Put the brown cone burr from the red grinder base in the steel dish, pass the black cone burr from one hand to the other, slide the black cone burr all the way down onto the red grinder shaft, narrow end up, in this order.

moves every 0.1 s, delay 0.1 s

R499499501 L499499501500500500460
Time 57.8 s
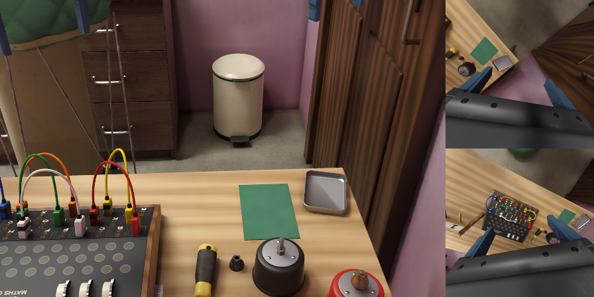C536 R430568419500600500578500563110e311532383 L547573462500600500578500563110e564533587

L499502492500500500460
L499507479500499499460
L499514463499499499475
L499520450499499499500
R499499500 L499524443499499499500
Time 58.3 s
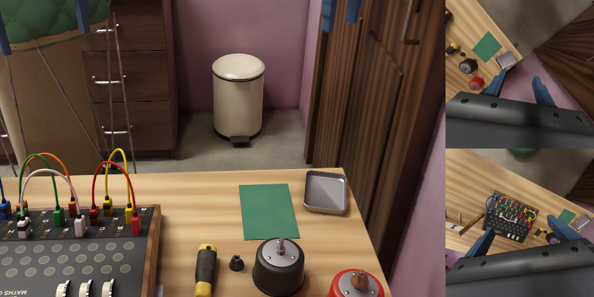C536 R431568419500600500578500563110e311532383 L547579448500600500577500564055e563535573

L499524441498498498500e489509440
L499524442
L500523441498499498500
L500523442498498498500
L500524441
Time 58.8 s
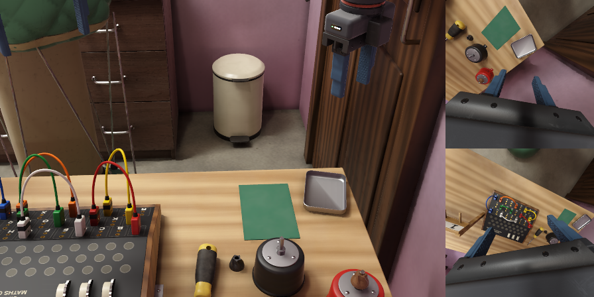C536 R430568419500600500578500563110e311532383 L547593416503600498575499566055e556539544

L500524440498499499500
L500524441497499498500
L500524441497498498500
L500523443
L500525447498499498500
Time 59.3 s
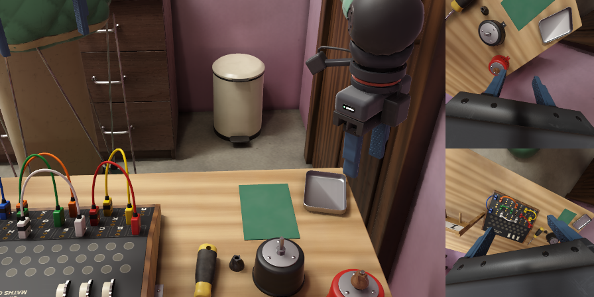C536 R430568418500600500578500563110e311532383 L547608381504600496573500568055e540546514

L500528453498499498500
L501530461498499498500
L501533471498499499500
L501532482
L500529492
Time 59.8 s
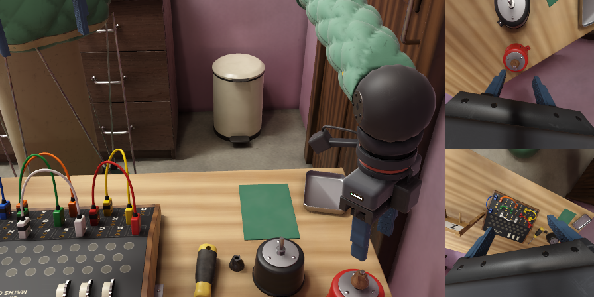C536 R430568418500600500578500563110e311531383 L547624364505600494572500569055e521556493

L501518499
L500507501
hold
hold
L499499502500500499483
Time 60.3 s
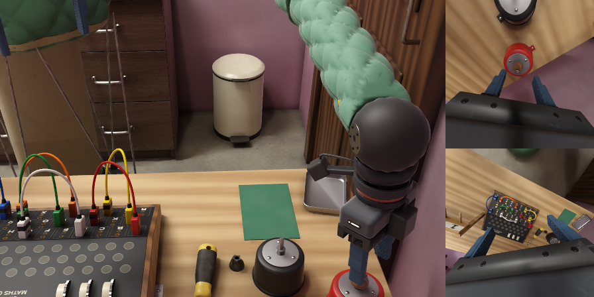C536 R430568419500600500578500563110e311531383 L547629363506600494572500569055e519558492

L497504501
L495509501
L495512501
L496511501500500500494
L497510502
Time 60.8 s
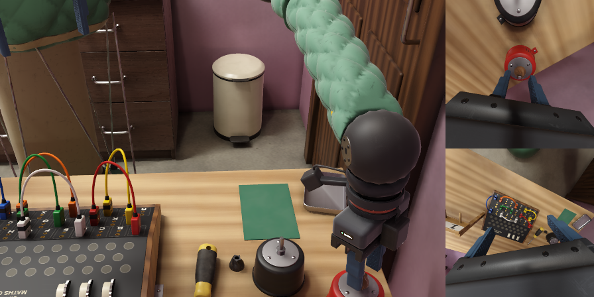C536 R430568418500600500578500563110e311531383 L545634363507600494572499569032e518561491

L499508502
L499504502
hold
hold
L500498503499500500484
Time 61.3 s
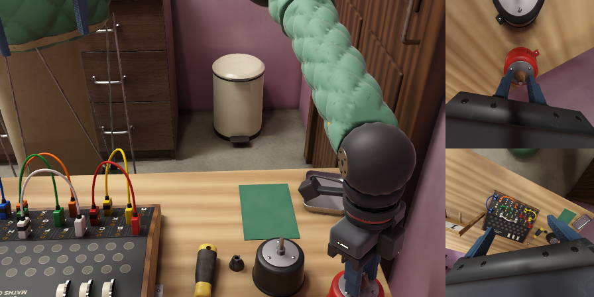C536 R430568419500600500578500563110e311531383 L545637363507600494572499569032e517562490

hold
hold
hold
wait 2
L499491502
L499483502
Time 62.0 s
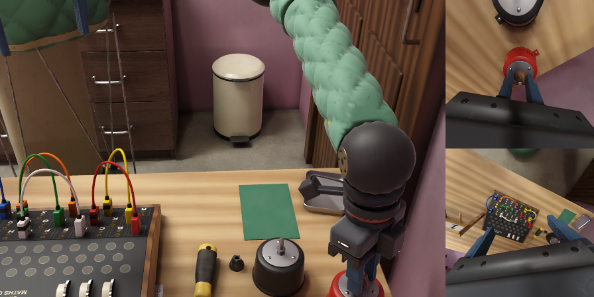C536 R430568418500600500578500563110e311532383 L545637363507600494572499569025e518562491

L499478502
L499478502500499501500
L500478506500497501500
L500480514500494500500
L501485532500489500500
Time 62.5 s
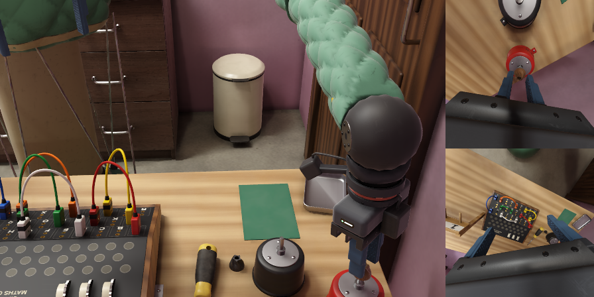C536 R430568418500600500578500563110e311531383 L545626365507600494569500572016e523557495

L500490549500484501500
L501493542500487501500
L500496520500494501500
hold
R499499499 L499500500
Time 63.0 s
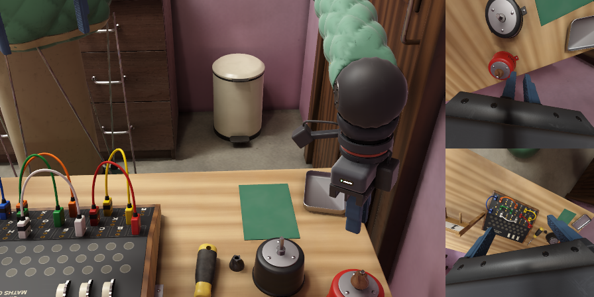C536 R430568419500600500578500563110e311532383 L545624379507600495557500583016e535555508

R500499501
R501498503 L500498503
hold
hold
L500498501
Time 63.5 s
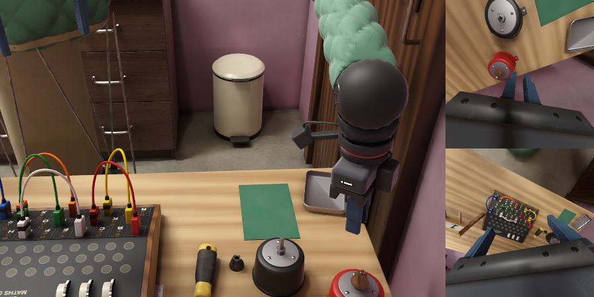C536 R430568419500600500578500563110e311531383 L545624379507600495556500583016e536555509

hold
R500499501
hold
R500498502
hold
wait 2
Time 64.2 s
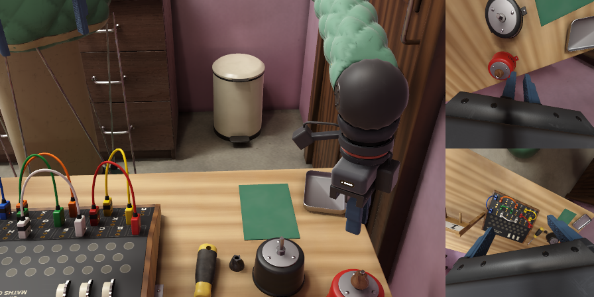C536 R430568419500600500578500563110e311532383 L545624379507600495556500583016e536555509

hold
L500499490500504500530
L500500478500509500500
L498502469500512500500
R500499501 L500503469499511499500
L499507476499509499500
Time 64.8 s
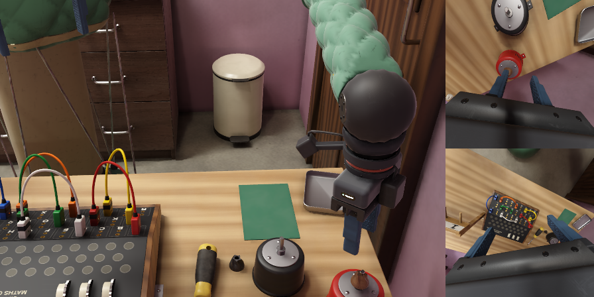C536 R430568418500600500578500563110e311532383 L545625369506600495567500575046e524556496

L500511488500506499500
L500508496
R501498503
hold
L500498502
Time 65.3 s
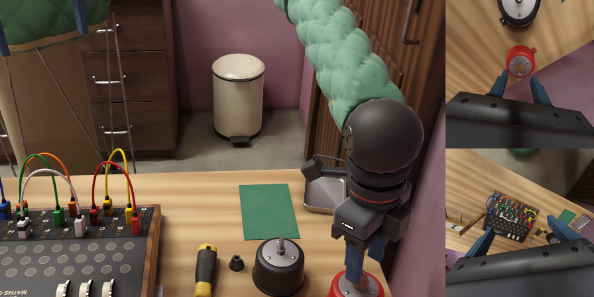C536 R430568419500600500578500563110e311532383 L545629363506600494572500570046e519558492

L500500502499500500492
L500505502
L500511502500500500500
L499513502
L500512502500500500494
